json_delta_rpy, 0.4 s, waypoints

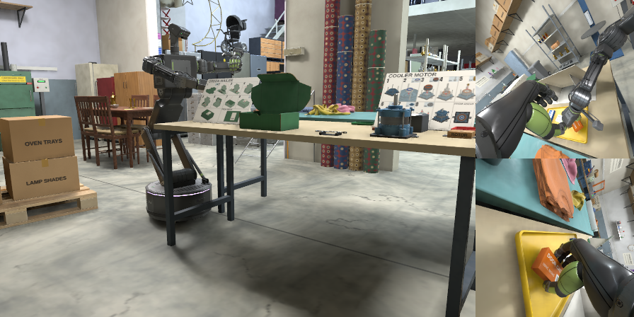R 559 162 808, 36 -25 -90, 63 78 3, 47, tips 16 15 124, 21 77 125, 4 77 125, -13 72 121, -27 88 110. L 399 235 1103, 22 -27 -94, -61 72 -35, 50, tips 15 -14 124, 21 -79 126, 4 -79 125, -13 -79 122, -27 -82 109. Base. Camera 2435 -1485 968, -74 64 -18, 66 75 -1

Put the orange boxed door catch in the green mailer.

{"right": {"position": {"x": -21.3, "y": -9.6, "z": 85.7}, "rotation": {"roll": 0.3, "pitch": -0.1, "yaw": 0.7}, "grip": 0.33, "thumb": {"thumb_x": 0.3, "thumb_y": 17.3, "thumb_z": -2.2}, "index": {"index_x": -0.1, "index_y": -9.8, "index_z": -1.3}, "middle": {"middle_x": -0.5, "middle_y": -5.9, "middle_z": -0.8}, "ring": {"ring_x": 0.1, "ring_y": -2.4, "ring_z": -0.3}, "little": {"little_x": -0.2, "little_y": 1.6, "little_z": -0.2}}, "left": {"position": {"x": -0.1, "y": 0.0, "z": 0.2}, "rotation": {"roll": 0.0, "pitch": -0.2, "yaw": 0.0}, "thumb": {"thumb_x": -0.7, "thumb_y": 0.4, "thumb_z": 0.4}, "middle": {"middle_x": -0.2, "middle_y": 0.1, "middle_z": -0.1}, "ring": {"ring_x": 0.0, "ring_y": -0.2, "ring_z": 0.0}, "little": {"little_x": 0.1, "little_y": 0.0, "little_z": 0.0}}, "base": {"forward": 0.3, "left": 0.5, "turn_left": 0.0}}
